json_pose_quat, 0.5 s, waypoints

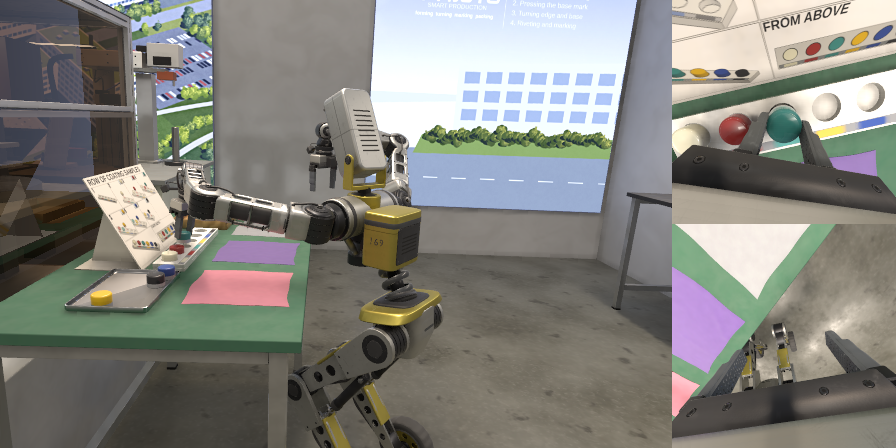R 352 -196 204, 0 0 -100, 0 -100 0, 110. L 557 281 67, 19 5 -98, 22 -98 0, 43. Base. Camera -725 1209 460, 57 -79 -22, -81 -59 5
{"right": {"position": [0.352, -0.196, 0.204], "rotation": [0.000, 1.000, 0.000, 0.000], "gripper": 0.110}, "left": {"position": [0.557, 0.281, 0.067], "rotation": [0.013, -0.989, -0.107, -0.097], "gripper": 0.043}, "base": [0.000, 0.000, 0.000]}

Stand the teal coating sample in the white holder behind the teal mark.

{"right": {"position": [0.352, -0.197, 0.204]}, "left": {"position": [0.556, 0.281, 0.065], "rotation": [0.013, -0.989, -0.108, -0.098], "gripper": 0.033}}
